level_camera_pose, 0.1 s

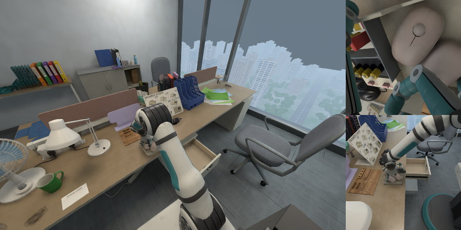R -165 755 640, 31 92 24, -84 14 52, 158, tips 0 -94 144, -20 7 93, 59 81 141, -50 72 146, -117 -38 125. Base. Camera 1550, 0 60 80, 100 0 0
R459689410531592524416514552158t500500500i500500500m500500500r500500500l500500500 B500500500

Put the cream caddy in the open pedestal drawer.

R458689410530592525416513552157t500519506m500499500r506486504l499500499
